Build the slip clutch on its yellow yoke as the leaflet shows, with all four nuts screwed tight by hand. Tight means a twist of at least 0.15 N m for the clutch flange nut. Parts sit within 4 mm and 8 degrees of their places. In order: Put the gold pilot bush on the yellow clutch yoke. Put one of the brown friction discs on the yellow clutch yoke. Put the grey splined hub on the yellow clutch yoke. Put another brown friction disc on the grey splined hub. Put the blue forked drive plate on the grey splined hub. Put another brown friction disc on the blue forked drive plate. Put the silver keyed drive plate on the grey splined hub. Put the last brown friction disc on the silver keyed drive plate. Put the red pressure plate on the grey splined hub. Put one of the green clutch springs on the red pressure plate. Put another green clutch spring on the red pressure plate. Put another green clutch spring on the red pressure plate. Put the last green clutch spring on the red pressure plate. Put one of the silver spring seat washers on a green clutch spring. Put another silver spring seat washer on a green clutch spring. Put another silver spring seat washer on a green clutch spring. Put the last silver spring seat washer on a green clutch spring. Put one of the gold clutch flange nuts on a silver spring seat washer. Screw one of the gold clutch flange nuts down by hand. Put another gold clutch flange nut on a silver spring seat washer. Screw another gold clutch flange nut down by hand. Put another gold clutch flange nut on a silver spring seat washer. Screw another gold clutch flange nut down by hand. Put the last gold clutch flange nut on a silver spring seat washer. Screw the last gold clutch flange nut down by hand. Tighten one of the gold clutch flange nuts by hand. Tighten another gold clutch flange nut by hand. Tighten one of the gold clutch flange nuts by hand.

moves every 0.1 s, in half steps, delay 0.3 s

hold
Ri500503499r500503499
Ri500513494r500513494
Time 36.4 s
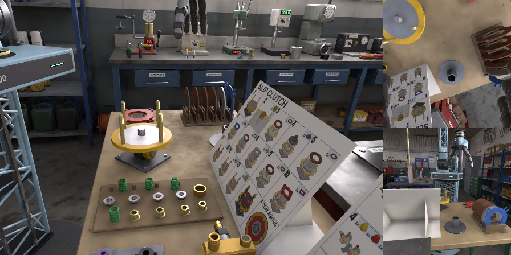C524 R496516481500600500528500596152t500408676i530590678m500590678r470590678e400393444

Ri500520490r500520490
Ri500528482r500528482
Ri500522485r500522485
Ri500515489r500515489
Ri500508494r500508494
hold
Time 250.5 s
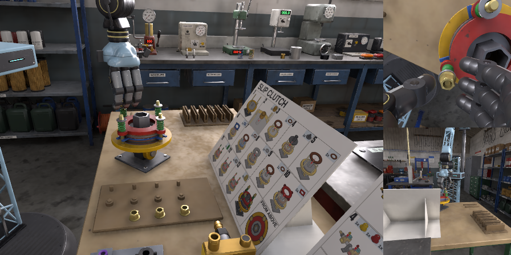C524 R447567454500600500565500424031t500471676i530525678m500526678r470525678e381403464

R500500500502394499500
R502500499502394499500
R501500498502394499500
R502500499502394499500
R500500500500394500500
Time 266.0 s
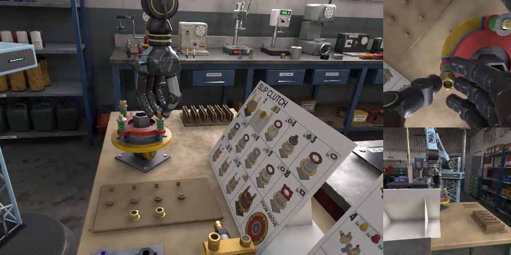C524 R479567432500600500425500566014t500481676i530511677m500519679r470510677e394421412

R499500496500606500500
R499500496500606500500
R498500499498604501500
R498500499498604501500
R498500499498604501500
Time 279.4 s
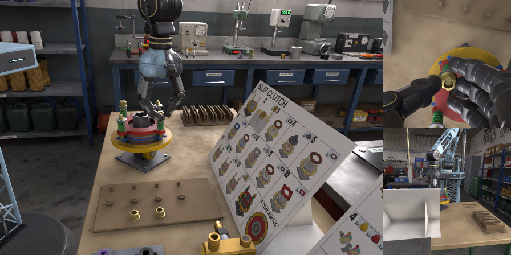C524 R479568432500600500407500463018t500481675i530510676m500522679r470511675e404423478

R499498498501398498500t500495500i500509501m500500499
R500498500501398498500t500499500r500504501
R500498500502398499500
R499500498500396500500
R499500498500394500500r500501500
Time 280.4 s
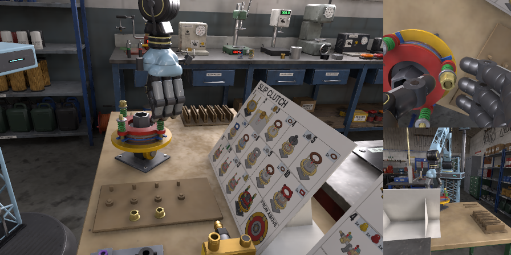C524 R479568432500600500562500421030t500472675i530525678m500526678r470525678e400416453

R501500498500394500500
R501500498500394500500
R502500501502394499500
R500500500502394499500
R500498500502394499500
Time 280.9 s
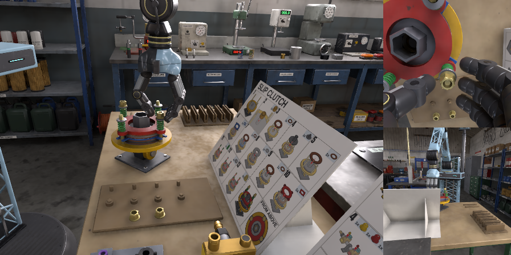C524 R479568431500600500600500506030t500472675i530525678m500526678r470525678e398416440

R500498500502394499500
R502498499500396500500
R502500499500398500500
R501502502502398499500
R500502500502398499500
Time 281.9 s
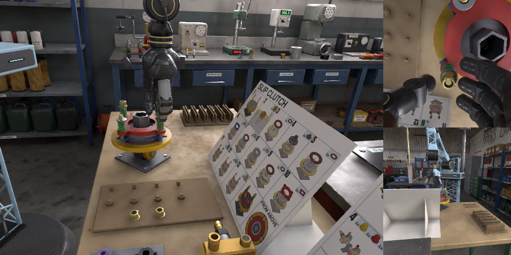C524 R479568431499600500463500593030t500472675i530525678m500526678r470525678e395421414

R500500500500398500500
R500500500500400500500
R498500501500404500500
R500500500502432499500
R500500500502468499500
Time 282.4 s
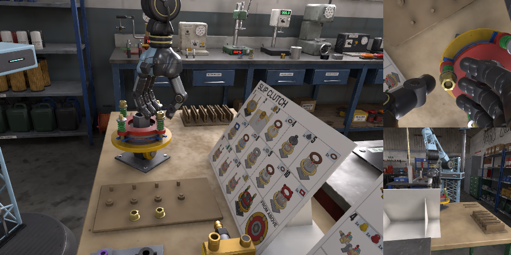C524 R479568432499600500404499527030t500472675i530525678m500526678r470525678e394426402

hold
hold
R499500502499490498500t500499500m500499500
R499500502498482499500t500503500i500497500m500496500r500496500e497510484
R500500500498492499500t500506500i500493500m500493500r500493500
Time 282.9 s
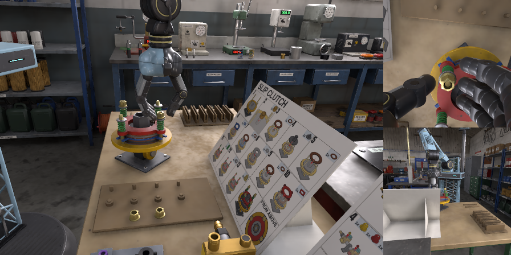C524 R479568432500600500403500477030t500472675i530525678m500526678r470525678e393430395

R502500499500514500500t500510500i500490500m500490500r500490500e500510487
R502498501500548500500t500510500i500495500m500495500r500495500
R502500499500578500500t500504501i500496500m500500499r500495500
R502500501500594500500t500499500i500500501m500498499r500499500
R502500499502598499500t500506498i500496499m500492498r500496499
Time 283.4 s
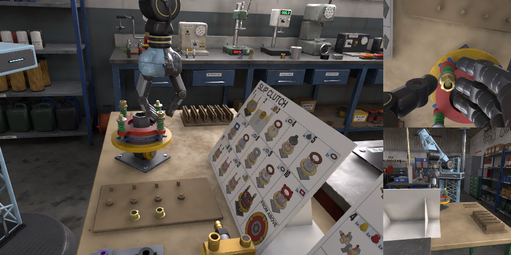C524 R479568432500600499403500474021t500476675i530520678m500520678r470520678e393432392

R501500498500600500500t500514494i500493497m500487496r500493497
R499500498500600500500t500520491i500490496m500483495r500490496
R500500500500602500500t500518492
R498498499500602500500i500495498m500483494
R495498497500602500500t500514494i500498500
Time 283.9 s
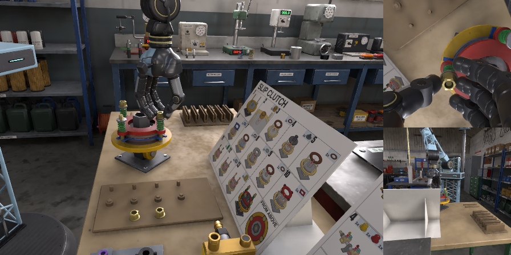C524 R479568432500600500414500552017t500481675i530514677m500521679r470514677e394426402

R496500499500602500500r500499500
R496498501498602501500t500512495m500483495r500500501
R496498501498602501500t500511496i500501501m500484495r500501501
R496500501500600500500t500510496
R496500501500602500500t500510496m500485495
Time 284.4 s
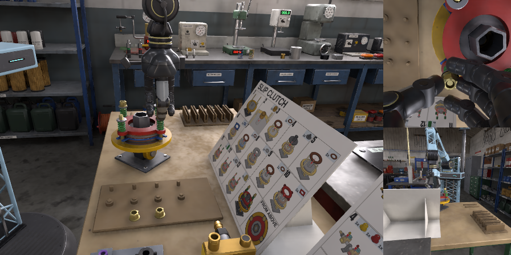C524 R479568431500600501489500599013t500484674i530507675m500521679r470506674e395421414

R496500501500604500500t500509497i500502501m500486496r500502501
R497500503498606501500t500508497m500487496
R497500503498606501500t500507497r500502501
R497502503500606500500t500507497i500502500r500502501
R497502505500606500500t500506497m500488496
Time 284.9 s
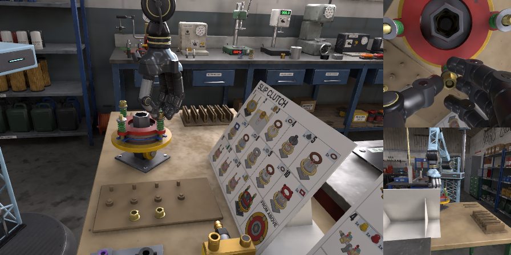C524 R478568431500600500573500568014t500483675i530508676m500521679r470507675e396417427

R497502503500606500500
R499502504501606502500t500506498
R499500502501606502500t500508498m500487496
R499502502498606501500t500509497i500499500r500499500
R499502504498606501500m500486496
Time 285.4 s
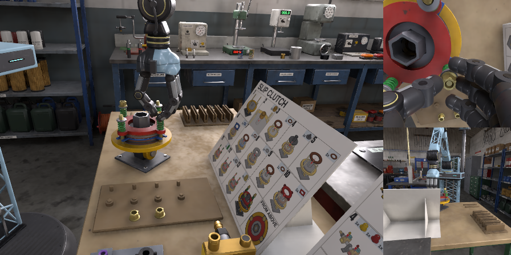C524 R478568432501600500598499479014t500483675i530510676m500520679r470509676e397415441

R499502504500606500500
R501502502500608500500t500507497m500487496
R501502502501608502500t500506498m500488496r500501500
R501502502501604502500t500505498i500501500
R501502502500602500500
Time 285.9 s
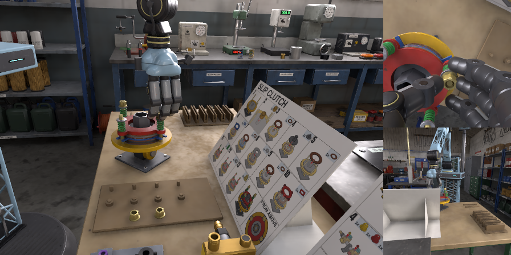C524 R478568432501600500539500408014t500484675i530510676m500521680r470509676e399416454

R500502500500602500500r500501500
R500504500501602502500m500487496
R502504499501602502500t500506498
R502502499498602501500t500507498r500499500
R500502500498598501500
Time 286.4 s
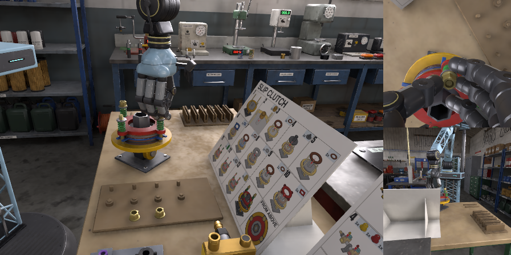C524 R479568432501600500448500415014t500483675i530510676m500520679r470510676e401419466

R500502500500564500500t500508497i500499500
R500504500500526500500t500507497
hold
Rt500506498i500500501r500501500
R500500500500500500500
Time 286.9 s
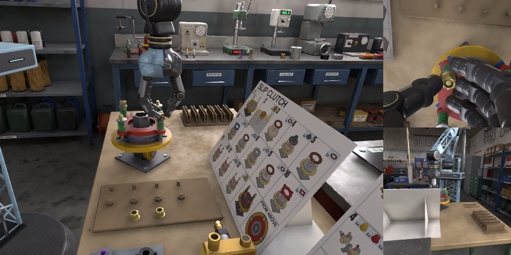C524 R479568432501600500402501481014t500483675i530510676m500520679r470509676e403423478

hold
hold
hold
R500500500500500500500
hold
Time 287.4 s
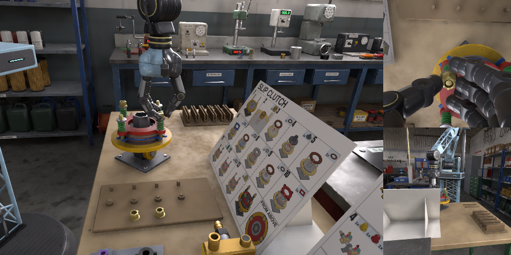C524 R479568432501600499401501484014t500482675i530510677m500520679r470510676e403423478

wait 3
R500500500500492500500t500503499m500494498
R498502501500486500500t500499500m500499500
R498502501501496502500i500501500m500501500r500501500
R498500501501506502500t500499500
R500500500500502500500i500502500m500501500r500502500
R500496500500492500500t500499500i500502500m500502500r500502500
R500486500500492500500t500495499i500506500m500505499r500506500
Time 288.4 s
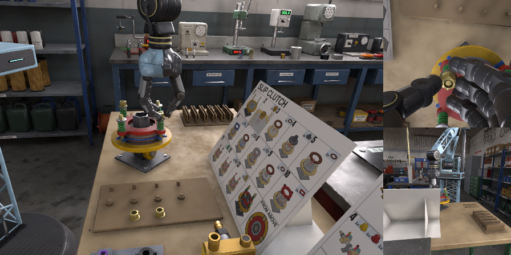C524 R479568432500600499402500479016t500481676i530510677m500520680r470510676e403423478

R501476498500494500500t500490500i500512501m500507499r500512501
R501466483500484500500t500488500i500515501m500508499r500515501
R502460464500468500500t500487500i500516501m500509499r500516501
R504468436502444499500t500488500i500514500m500510499r500515501
R506484415502426499500t500488500i500513500m500511500r500513501
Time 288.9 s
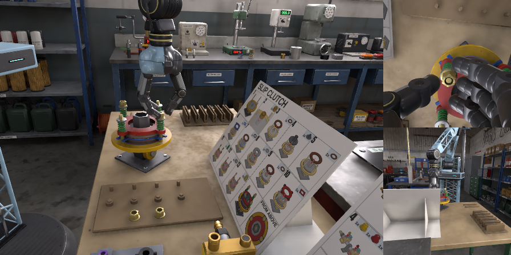C524 R479565432500600500403500476025t500477675i530516677m500525679r470516677e402422478

R507504406500418500500i500510500r500510500
R508520410500418500500
R506534417499418498500
R507546419501416498500
R505558419502414499500
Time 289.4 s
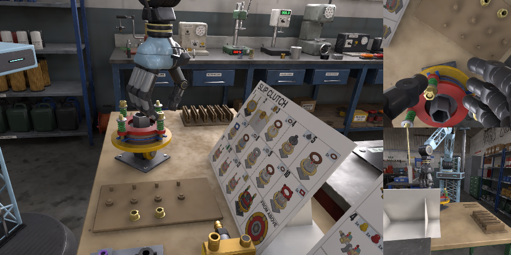C524 R480560415500600500427500431055t500460676i530537678m500539678r470537678e402419462

R505564421499414498500
R505566421499414498500
R505568421499412498500
R505574419501412498500
R505574434501426498500
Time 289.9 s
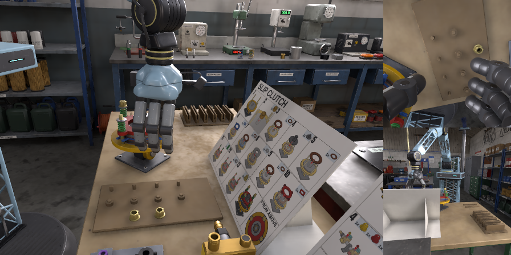C524 R482572394500600500496500400059t500458676i530540678m500540678r470540678e408426439

R502568451499448498500
R503554476499470498500
R502538491
R499520498
hold
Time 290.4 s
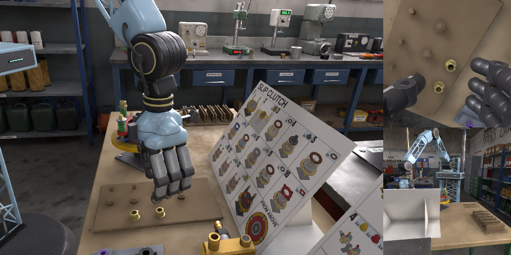C524 R483591376500600500560500420059t500458676i530540678m500540678r470540678e413439417

hold
hold
R500508500500498500500t500502500i500498500m500497499r500498500
R500516500t500506500i500494500m500494499r500495500
R502530499498498501500t500509500i500491500m500490500r500491500
